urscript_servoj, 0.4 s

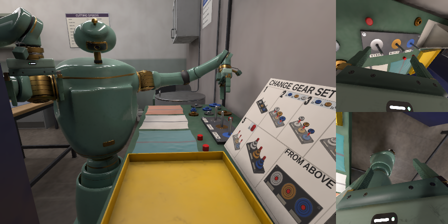R joints 127 61 -67 132 -109 145 -156, 331 -244 220, 0 0 -100, 0 -100 0, 110. L joints 121 99 -82 90 151 -120 89, 413 558 160, 33 -34 -88, 70 -54 47, 110. Torso joints 202. Base. Camera 1017 -241 322, -79 56 -26, 58 81 -1
servoj([2.2213, 1.0584, -1.1771, 2.3084, -1.8968, 2.5278, -2.7240]) # right
rq_move(0) # right
servoj([2.1114, 1.7322, -1.4234, 1.5762, 2.6355, -2.0879, 1.5513]) # left
rq_move(0) # left
set_torso([0.202])
set_base([0.000, 0.000, 0.0000])

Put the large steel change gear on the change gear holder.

servoj([2.2249, 1.0565, -1.1735, 2.3073, -1.8993, 2.5356, -2.7271]) # right
servoj([1.8465, 2.0963, -1.2521, 1.5549, 2.5505, -2.1839, 1.5482]) # left
set_torso([0.200])
set_base([0.000, 0.000, -0.0006])
